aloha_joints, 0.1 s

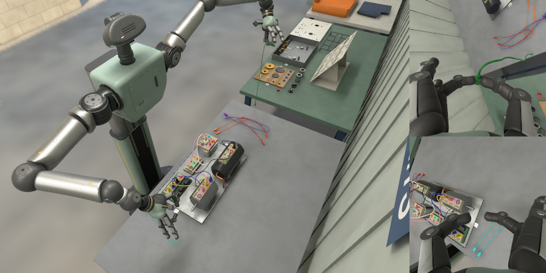R joints 81 85 -87 116 -47 10 -168, 521 -321 250, 40 49 -77, 42 -85 -32, 22, tips 0 -21 129, 23 101 131, 0 19 130, -23 103 129. L joints -5 119 -14 58 -60 78 45, 461 654 487, 48 -52 -71, -59 41 -70, 7, tips 0 14 129, 23 -78 145, 0 -10 131, -23 -78 145. Torso joints 819. Base. Camera 905 -640 1247, -38 54 -75, 84 55 -4
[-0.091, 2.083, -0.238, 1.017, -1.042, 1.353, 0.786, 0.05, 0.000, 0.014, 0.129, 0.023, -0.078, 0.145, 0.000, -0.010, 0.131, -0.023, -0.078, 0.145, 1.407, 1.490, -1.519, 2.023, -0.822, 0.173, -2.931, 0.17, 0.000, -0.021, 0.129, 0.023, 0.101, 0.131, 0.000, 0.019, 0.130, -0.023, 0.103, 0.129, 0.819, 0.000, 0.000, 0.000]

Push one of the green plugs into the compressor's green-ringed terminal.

[-0.091, 2.083, -0.238, 1.018, -1.042, 1.354, 0.786, 0.00, 0.000, 0.007, 0.125, 0.023, -0.078, 0.145, 0.000, 0.000, 0.124, -0.023, -0.078, 0.145, 1.407, 1.490, -1.519, 2.023, -0.822, 0.173, -2.931, 0.17, 0.000, -0.020, 0.129, 0.023, 0.104, 0.128, 0.000, 0.019, 0.130, -0.023, 0.103, 0.128, 0.819, 0.000, 0.000, 0.000]
